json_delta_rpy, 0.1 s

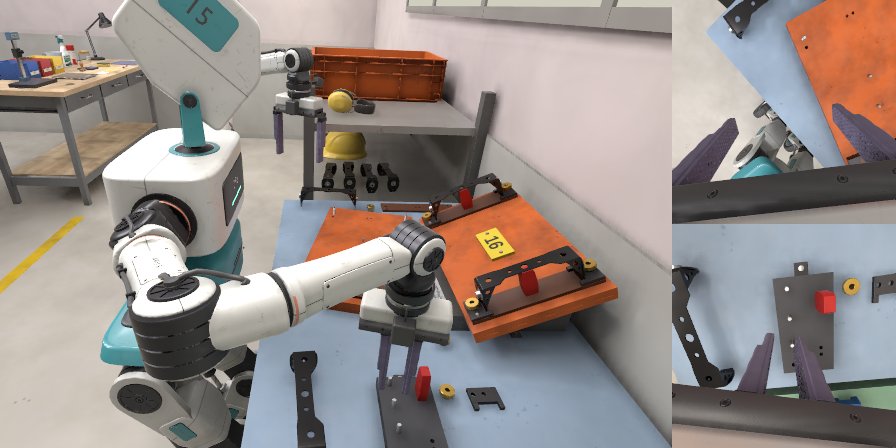R 459 -366 960, 0 1 -100, 97 -24 0, 27. L 270 330 1110, 0 0 -100, 87 -50 0, 128. Base. Camera 328 -824 1497, 5 88 -47, 100 -3 4

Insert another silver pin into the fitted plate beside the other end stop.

{"right": {"position": {"x": 3.5, "y": -7.7, "z": -4.5}}}
